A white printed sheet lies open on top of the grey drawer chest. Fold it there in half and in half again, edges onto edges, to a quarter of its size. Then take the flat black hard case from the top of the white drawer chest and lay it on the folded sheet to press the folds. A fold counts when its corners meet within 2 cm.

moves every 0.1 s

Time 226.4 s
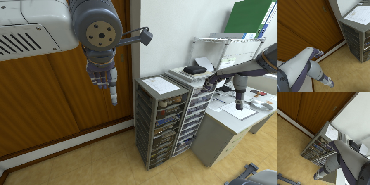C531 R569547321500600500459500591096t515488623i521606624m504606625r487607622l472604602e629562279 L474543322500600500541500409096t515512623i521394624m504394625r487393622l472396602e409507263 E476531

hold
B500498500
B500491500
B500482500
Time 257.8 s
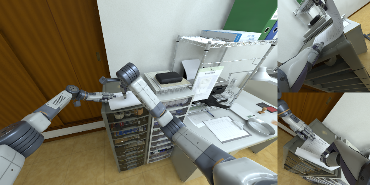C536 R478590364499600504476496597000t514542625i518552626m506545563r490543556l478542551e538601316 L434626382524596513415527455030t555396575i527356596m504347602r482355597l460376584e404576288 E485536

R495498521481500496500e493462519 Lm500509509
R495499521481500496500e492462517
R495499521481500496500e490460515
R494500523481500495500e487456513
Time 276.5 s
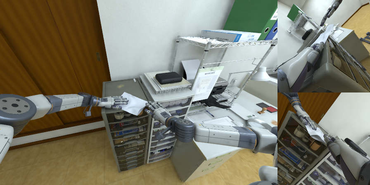C536 R520620348480589541460454579030t556604574i527643597m505653602r483642601l460624585e621580288 L457629374532592523410538477030t555396574i527356596m504347602r483355597l460376584e408552293 E485536

R473498529495486497500 Lt497500501
R473505528495486497500 Lt496500501
R477513523496489498500 Li503507507
R487520514497493499500 Lt497499501
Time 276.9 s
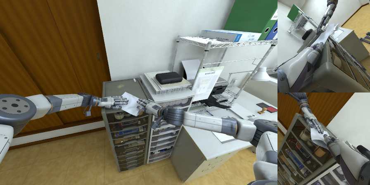C536 R510623357477592532445461574030t556604574i527643597m505653602r483642601l460624585e614582296 L457629374533592523410538478030t552396575i527356596m504347602r483355597l460376584e408552292 E485536

R495521506499497500500 Lt499500501
R500518501
R500513500 Lt499500500i502508507
R500508500
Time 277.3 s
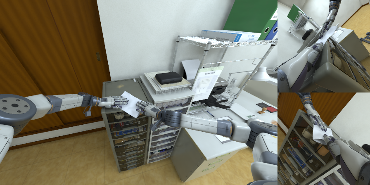C536 R509629358476592531444461573030t556604574i527643597m505653602r483643600l460624585e612585297 L457629374533592523410538478029t552396575i527357596m504347602r483355597l460376584e408552293 E485536

R500506500 Lt498499500
Rr499502497 L500500500
R500504501 L500494499i502507508e497492498
R500503501r499502497 L502488499500496502500t502500500e490486494
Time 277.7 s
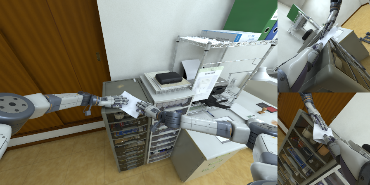C536 R509629358476592532444460572030t556604574i527644597m505654601r483645598l460624585e612586296 L457627374531592523410536477026t550395575i529361601m504347602r483355597l460376584e407551292 E485536

L504487497500492502500t505501500i500504505e483486491
Rr499502496 L506494496500489501500i499500500e482492491
Rr499502496 L506505497500488500500i498495495e484502492
Rm499499502r499502495 L504512498t502500500i498494494e490510496
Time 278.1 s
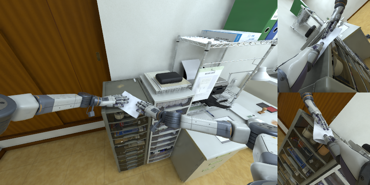C536 R509629358476592532444460573031t556604574i526644596m505654601r483645597l460624585e613586296 L459626373527592527414536464028t555396575i528360601m504347602r483355597l460376584e401548289 E485536

Rr499503493e500496503 L502513500500497500500i499495495e494512499
Rm499498503r499504492 L500512501
R500500501m500499501r499502496 L500509501t501500500
R500494500r500498503 L500507500
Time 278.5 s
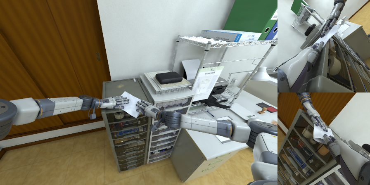C536 R509629358476592532444460573030t556604574i526644597m504654602r481649591l460624585e613585297 L459629373527592528414536463030t556396573i527355595m504346601r483355597l460376584e400552288 E485536

R501486500i501499501r501495508
R504477497500502500500r501497505 Lt498500501i500502502m501501501
R509474491502504501500m500501498r501498503 Lt496500502i500503503
R517485482503506502500i500501499m500503497 Lt497500502
